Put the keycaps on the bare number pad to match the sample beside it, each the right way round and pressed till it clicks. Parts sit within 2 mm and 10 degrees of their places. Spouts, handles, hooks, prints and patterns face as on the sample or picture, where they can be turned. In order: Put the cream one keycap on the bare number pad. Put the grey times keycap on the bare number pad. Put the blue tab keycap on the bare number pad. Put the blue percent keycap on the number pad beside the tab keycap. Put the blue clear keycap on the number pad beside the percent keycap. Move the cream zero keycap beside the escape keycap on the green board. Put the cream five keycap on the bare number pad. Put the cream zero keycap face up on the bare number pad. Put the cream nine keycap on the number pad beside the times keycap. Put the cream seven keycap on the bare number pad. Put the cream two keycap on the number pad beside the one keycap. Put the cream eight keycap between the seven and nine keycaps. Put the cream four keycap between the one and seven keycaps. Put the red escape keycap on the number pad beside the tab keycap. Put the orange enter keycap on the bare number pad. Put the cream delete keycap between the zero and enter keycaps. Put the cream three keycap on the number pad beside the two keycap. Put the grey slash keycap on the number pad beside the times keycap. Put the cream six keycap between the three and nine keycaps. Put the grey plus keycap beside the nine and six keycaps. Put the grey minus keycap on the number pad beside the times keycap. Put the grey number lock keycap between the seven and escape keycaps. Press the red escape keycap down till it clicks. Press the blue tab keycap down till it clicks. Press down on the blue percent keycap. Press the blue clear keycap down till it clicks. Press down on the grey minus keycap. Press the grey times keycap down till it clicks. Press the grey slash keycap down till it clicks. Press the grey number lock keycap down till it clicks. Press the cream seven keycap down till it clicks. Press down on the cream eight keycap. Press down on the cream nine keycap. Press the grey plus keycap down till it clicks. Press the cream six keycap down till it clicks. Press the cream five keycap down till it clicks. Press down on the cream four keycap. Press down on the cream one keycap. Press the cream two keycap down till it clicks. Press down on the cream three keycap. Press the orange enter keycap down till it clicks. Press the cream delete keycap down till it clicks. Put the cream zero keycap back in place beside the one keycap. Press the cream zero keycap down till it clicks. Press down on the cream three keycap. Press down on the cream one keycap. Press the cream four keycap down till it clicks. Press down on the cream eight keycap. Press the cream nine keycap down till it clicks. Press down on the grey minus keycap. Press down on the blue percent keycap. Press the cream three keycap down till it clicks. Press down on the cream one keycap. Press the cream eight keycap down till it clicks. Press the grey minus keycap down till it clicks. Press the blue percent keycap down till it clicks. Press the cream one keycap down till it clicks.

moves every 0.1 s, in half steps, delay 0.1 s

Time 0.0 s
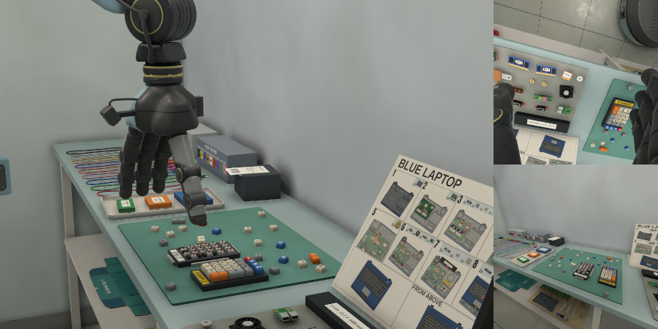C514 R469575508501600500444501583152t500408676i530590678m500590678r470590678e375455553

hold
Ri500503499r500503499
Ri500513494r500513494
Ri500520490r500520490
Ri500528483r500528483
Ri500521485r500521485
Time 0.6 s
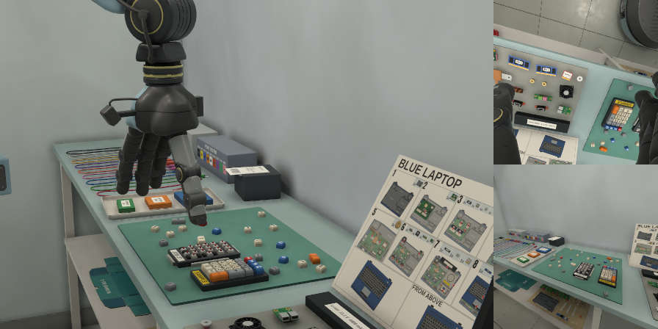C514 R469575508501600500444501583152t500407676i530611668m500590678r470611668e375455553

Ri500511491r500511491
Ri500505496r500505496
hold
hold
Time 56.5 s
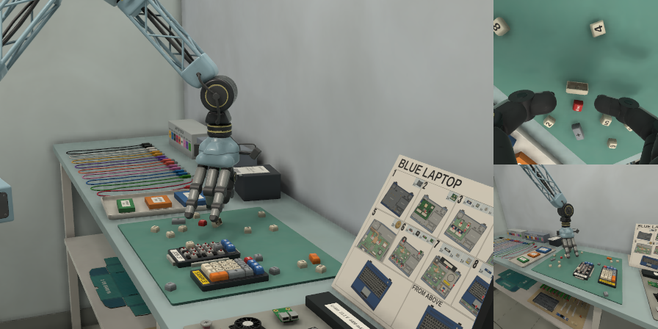C514 R484625659500600500469500405044t500465658i530623659m500532660r470625657e401476662

Re508490465
Rt500501500i500502498m500499500e508490467
R500500500500500498500i500503497
R498502500498500496500e497494494
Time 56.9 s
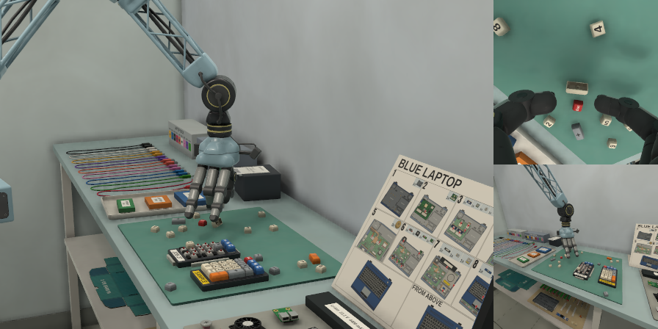C514 R484625659500600500469500405043t500466658i530622659m500532660r470625657e402475656

R494504501490500485500t500501500e479488506
R492508499483502472500e459484525
R490510501478504464500e447488546
R490510503480504466500e452496558
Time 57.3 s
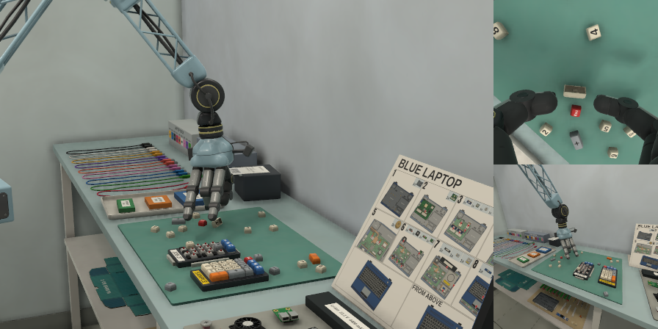C514 R483627659520597488467495406041t500466658i530623659m500531660r470625657e396472660

R494512501483502472500e457506565
R494512499485502476500e460516573
R494512501485502478500e455526584
R494510501485504476500e451534596
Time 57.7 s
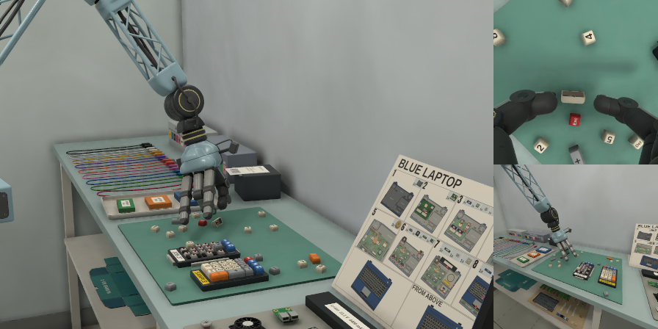C514 R483629659535591479464492407041t500467658i530623659m500531660r470625657e388475673

R496516500487504477500e453544602
R496522502490502481500e457554601
R498524500492502487500e469550580
R498524500495500493500e487536548
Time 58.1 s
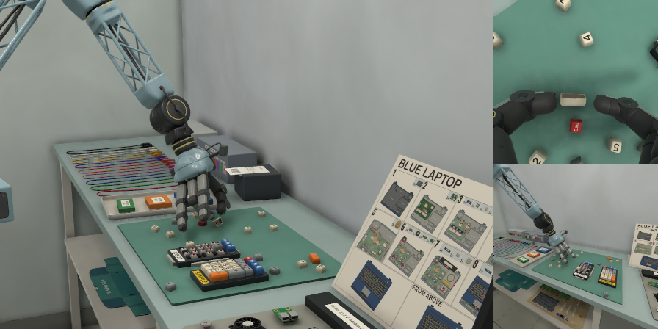C514 R482633659544586473462491408041t500467658i530623659m500531660r470625657e380484691

R500520498
R502516498
R500510500
hold
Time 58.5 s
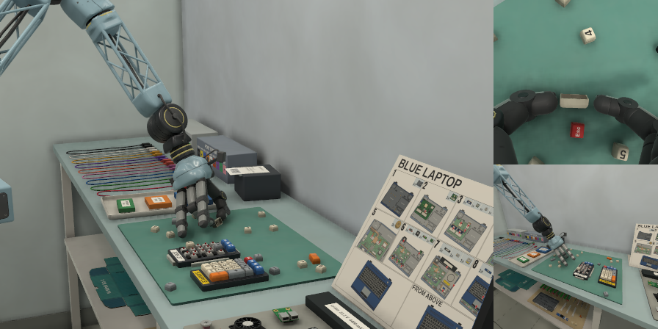C514 R482637659545585472462490408041t500467658i530623659m500531660r470625657e381487694

hold
Rt500501500i500502498
R500500502t500504500m500497500
Rt500505500m500495500
Rt500505500
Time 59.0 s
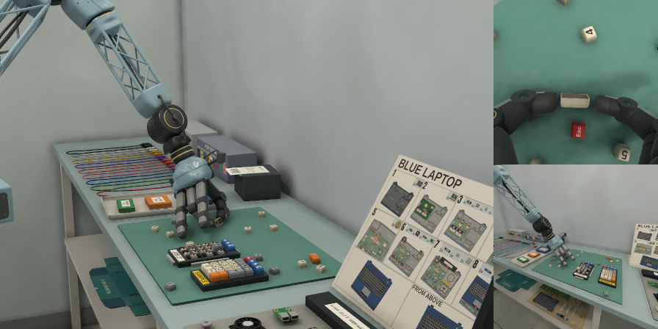C514 R482637659545585472462490408036t500469658i530622660m500529660r470625657e381487695

R500500500t500504500m500495500
Rm500495500
Rt500499500m500499500r500499501
Rt500499499i500500499m500498499r500494505
R500500500t500501499i500498502m500496498r500493506
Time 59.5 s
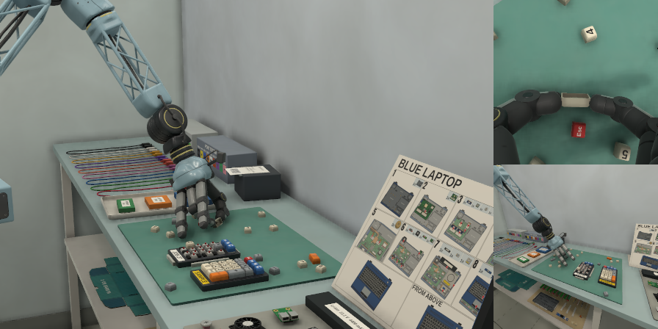C514 R482637659545585472462490408032t500471658i530619662m500526660r470622659e381487695

R500496500i500498502r500492506
R500492500i500499501m500497499r500492506
R500490500r500493505
R500490500500502504500i500499501
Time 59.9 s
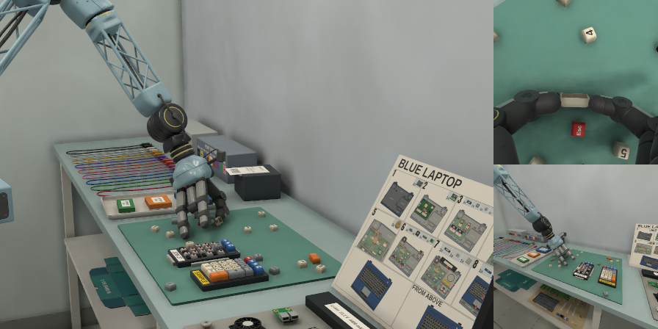C514 R482635659545585472462490408031t500471658i530618663m500525660r470614666e380486694

R502488500504502514500r500497502
R504486502507502525500e544460425
R506486499510502533500e555464417
R505490506510502537500e560478423
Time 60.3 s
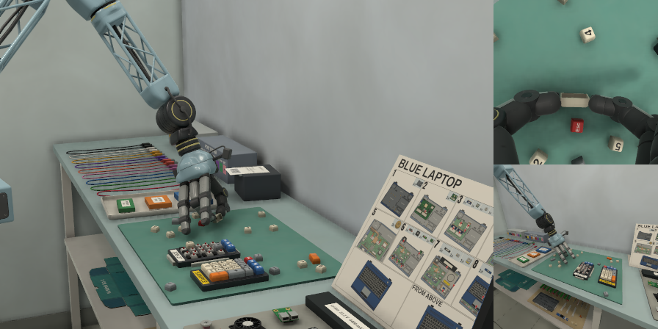C514 R482633659532591475462488408031t500471658i530617664m500525660r470611667e387480682

R504494504510502539500e561492435
R506496503513502541500e559508453
R506498503513502545500e563522467
R507500505516502551500
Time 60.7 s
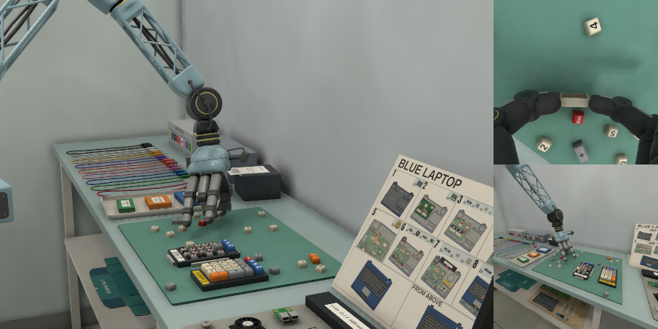C514 R483632660500598482465483408031t500471658i530617664m500525660r470611667e399481673

R509500505516502557500e594548459
R510502503519502558500
R509504505519502560500
R508508503521502564500
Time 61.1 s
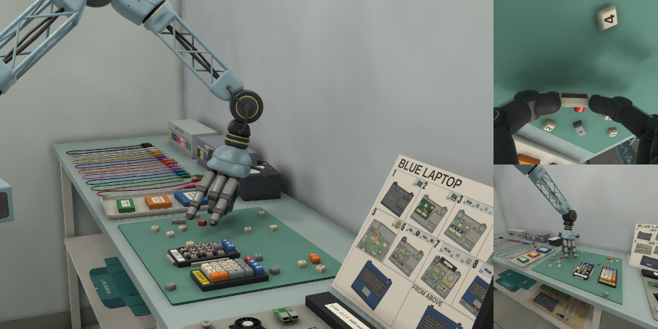C514 R483632662466594492470481406031t500471658i530617664m500525660r470611667e418493665

R508512503521500562500
R508516503521500558500
R504514504515500545500
R502512502509500525500
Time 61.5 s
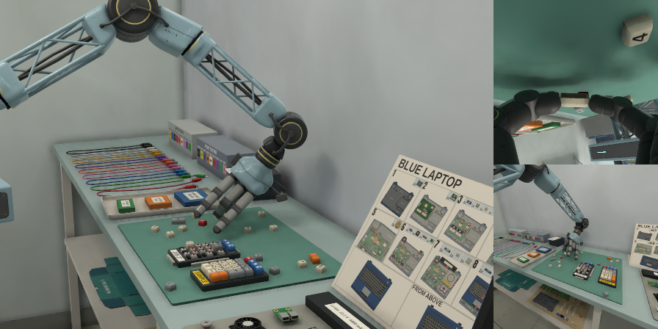C514 R484634663431573503478483404031t500471658i530617664m500525660r470611667e438514657

R498510500505500511500
R498508500
R500508500
hold
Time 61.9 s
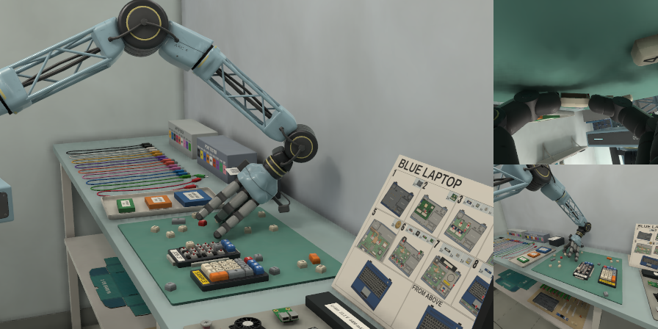C514 R484636663429571504479484404031t500471658i530617664m500525660r470611667e440518656

R498502500
hold
hold
R500500500m500498500
Rt500501500m500499500
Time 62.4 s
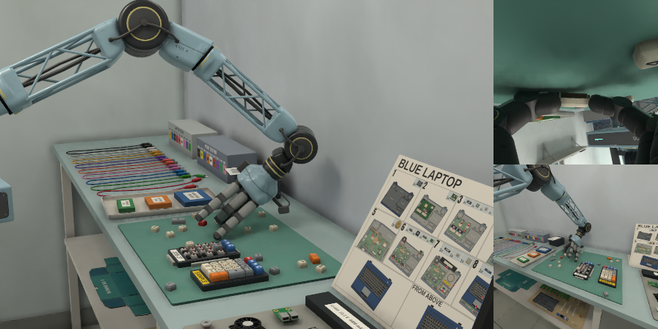C514 R484636663429571504479484404031t500471658i530617664m500525660r470611667e440518656

Rt500499500m500500499
Rm500500499
Rm500501500
Rt500498500m500501500
